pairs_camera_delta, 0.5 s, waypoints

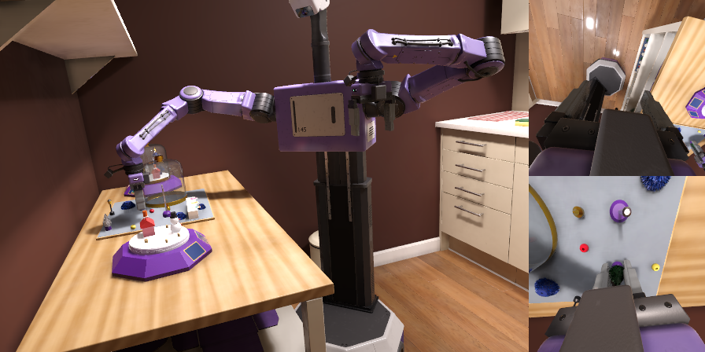R -452 106 1375, 10 97 24, 35 19 -91, 25. L 294 -129 1021, 10 96 24, -96 16 -25, 94. Base. Camera 459, -10 -96 -24

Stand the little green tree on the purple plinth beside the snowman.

R: position x=+81 y=-28 z=-144 rotation rx=+4.2 ry=+37.3 rz=+9.2 grip=-25 | L: position x=+0 y=+0 z=+0 | base forward=+0 left=+0 turn_left=+0.0
